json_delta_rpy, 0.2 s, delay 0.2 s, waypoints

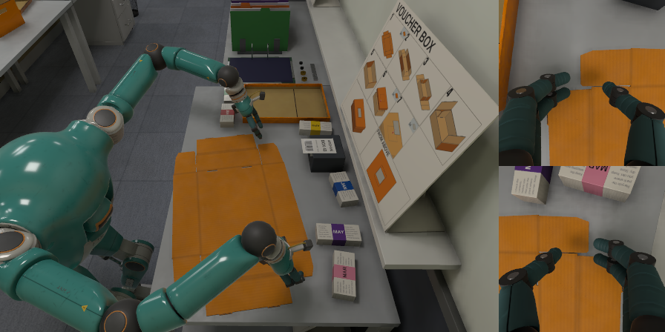R 724 -93 72, 35 27 -90, 35 -93 -14, 42, tips 0 -36 146, 12 23 147, -12 23 147. L 562 438 71, 43 -1 -90, 23 -97 12, 43, tips 0 37 146, 12 -23 147, -12 -23 147. Base. Camera 683 -519 871, -11 69 -72, 99 15 -1

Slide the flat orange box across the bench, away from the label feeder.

{"right": {"position": {"x": 15.1, "y": -4.8, "z": -14.3}, "rotation": {"roll": 0.2, "pitch": -0.6, "yaw": -0.2}, "grip": 0.17, "thumb": {"thumb_x": 0.0, "thumb_y": 12.5, "thumb_z": 0.0}, "index": {"index_x": 0.0, "index_y": -9.4, "index_z": 0.0}, "middle": {"middle_x": 0.0, "middle_y": -9.4, "middle_z": 0.0}}, "left": {"position": {"x": 8.7, "y": 10.3, "z": -13.1}, "rotation": {"roll": 0.2, "pitch": 0.4, "yaw": -0.3}, "grip": 0.17, "thumb": {"thumb_x": 0.0, "thumb_y": -12.5, "thumb_z": -1.0}, "index": {"index_x": 0.0, "index_y": 9.1, "index_z": -0.6}, "middle": {"middle_x": 0.0, "middle_y": 9.1, "middle_z": -0.6}}, "base": {"forward": -0.6, "left": -0.3, "turn_left": 0.0}}
